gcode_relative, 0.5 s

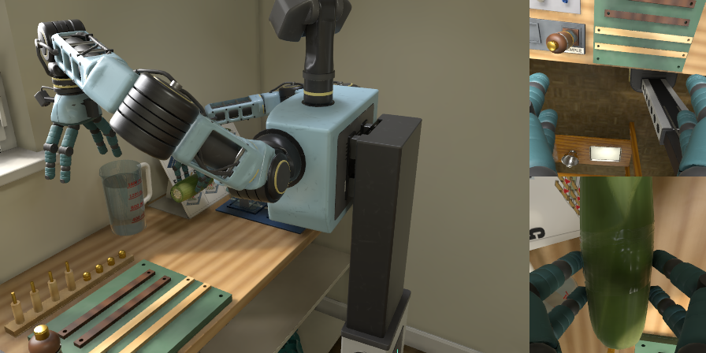R 558 -225 151, 15 -1 -99, -99 8 -15, 53, tips 18 -34 130, 19 35 131, -19 35 131, -19 -34 131. L 385 339 465, 0 0 -100, 0 -100 0, 112, tips 19 66 131, 19 -66 131, -19 -66 131, -19 66 131. Base. Camera -322 969 824, 42 -81 -41, -89 -46 -2

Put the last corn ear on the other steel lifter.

T1 G91 G1 X-45.1 Y-108.1 Z-0.9 A0.6 B3.4 C0.6 S38.1
T2 G91 G1 X0.0 Y-0.5 Z0.1
